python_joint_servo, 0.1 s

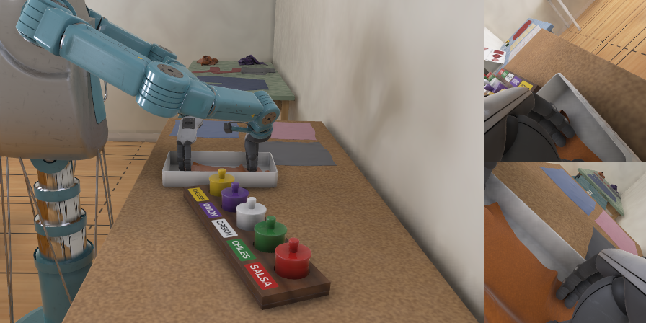R joints 66 33 -76 64 102 -55 -62, 542 -165 20, 0 0 -100, 20 98 0, 28, tips 15 25 124, 21 68 125, 4 68 126. L joints 68 6 -92 83 82 -48 -31, 362 -116 20, 0 0 -100, 21 98 0, 28, tips 15 -25 124, 21 -69 125, 4 -68 126. Torso joints 358. Base. Camera 228 -1358 458, 22 92 -32, 97 -22 3
right.servo_j([1.156, 0.581, -1.327, 1.120, 1.789, -0.969, -1.080])
right.gripper.move(0.028)
right.move_thumb(0.015, 0.025, 0.124)
right.move_index(0.021, 0.068, 0.125)
right.move_middle(0.004, 0.068, 0.126)
left.servo_j([1.187, 0.113, -1.614, 1.445, 1.435, -0.844, -0.545])
left.gripper.move(0.028)
left.move_thumb(0.015, -0.025, 0.124)
left.move_index(0.021, -0.069, 0.125)
left.move_middle(0.004, -0.068, 0.126)
torso.move(0.358)
base.move(0.000, 0.000, 0.000)

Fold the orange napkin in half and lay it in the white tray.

right.servo_j([1.167, 0.591, -1.326, 1.145, 1.782, -0.975, -1.055])
right.gripper.move(0.029)
right.move_thumb(0.014, 0.024, 0.124)
right.move_index(0.021, 0.068, 0.126)
left.servo_j([1.204, 0.127, -1.606, 1.477, 1.435, -0.860, -0.522])
left.move_thumb(0.015, -0.026, 0.124)
